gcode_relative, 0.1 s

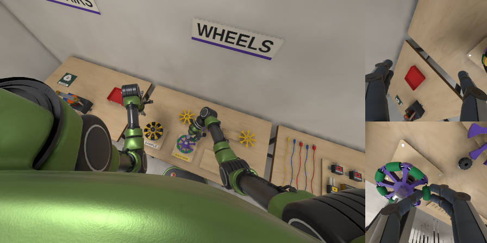R 379 22 108, -23 -4 -97, 61 -79 -11, 11, tips 0 -14 145, 12 15 146, -12 14 147. L 488 404 217, 51 23 -83, -75 -34 -56, 126, tips 0 75 145, 12 -74 147, -12 -74 147. Base. Camera 90 17 1033, 39 11 -92, 27 -96 0

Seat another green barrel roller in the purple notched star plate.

T1 G91 G1 X-1.7 Y-0.4 Z-0.1 A0.0 B0.0 C1.0 S0.0
